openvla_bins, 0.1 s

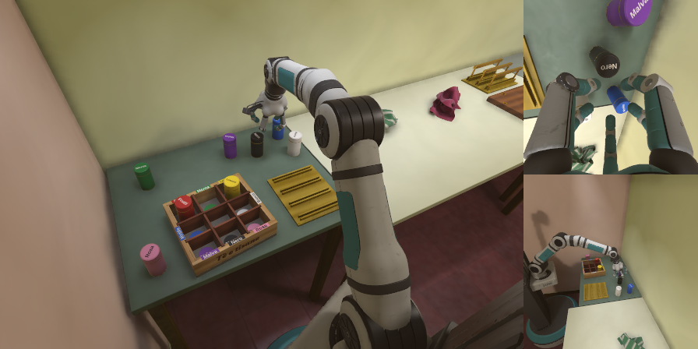R 22 -195 1075, -11 41 90, 38 -82 42, 59, tips 0 -37 147, 35 -11 146, 22 30 146, -22 30 147, -36 -11 146. Base. Camera 786, 1 -70 -71

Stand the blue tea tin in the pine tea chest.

135 117 139 128 131 131 95 128 128 128 128 128 128 128 128 128 128 128 128 128 128 128 128 128 128
